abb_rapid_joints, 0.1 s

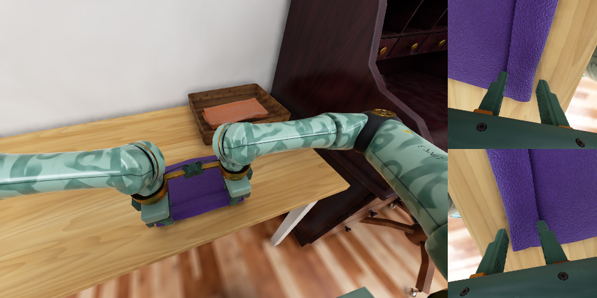R joints 92 33 -87 122 112 -111 32, 424 -96 818, 4 2 -100, 100 6 4, 40. L joints 100 29 -97 123 111 -102 39, 413 80 817, 4 -1 -100, -100 -6 -4, 40. Torso joints 205. Base. Head -14 46. Camera 206 -20 1239, 68 -17 -72, -25 -97 0
T_ROB_R: MoveAbsJ [91.5,32.8,-87.1,122.3,112.4,-111.4,31.6], vmax, fine, tool0;
T_ROB_R: g_MoveTo 39.8;
T_ROB_L: MoveAbsJ [100.2,29.4,-96.7,122.8,111.0,-101.9,39.1], vmax, fine, tool0;
T_ROB_L: g_MoveTo 39.6;
Set_torso [204.8];
Set_base [0.0,0.0,0.0];
Set_head [-14.3,45.8];

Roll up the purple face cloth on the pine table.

T_ROB_R: MoveAbsJ [90.8,33.2,-87.9,124.9,109.2,-111.2,33.8], vmax, fine, tool0;
T_ROB_L: MoveAbsJ [99.8,29.2,-97.6,125.5,107.7,-101.8,42.2], vmax, fine, tool0;
Set_base [0.1,0.0,0.0];
Set_head [-14.2,45.8];
